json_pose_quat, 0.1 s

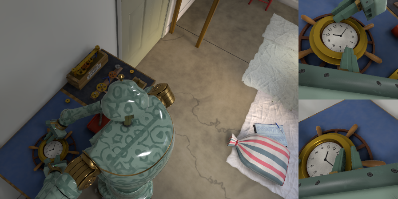R 426 248 48, 14 79 -60, 99 -16 1, 15. L 298 271 58, 65 -42 -63, -55 -84 0, 0. Base. Camera -204 248 1396, 25 -41 -88, -74 -67 10
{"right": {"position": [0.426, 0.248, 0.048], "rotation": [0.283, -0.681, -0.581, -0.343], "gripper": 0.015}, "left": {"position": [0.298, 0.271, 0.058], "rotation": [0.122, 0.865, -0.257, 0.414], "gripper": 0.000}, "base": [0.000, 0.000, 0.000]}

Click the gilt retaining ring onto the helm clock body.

{"right": {"position": [0.426, 0.248, 0.038], "rotation": [0.281, -0.682, -0.582, -0.343], "gripper": 0.000}, "left": {"position": [0.297, 0.273, 0.047], "rotation": [0.122, 0.868, -0.256, 0.408]}}
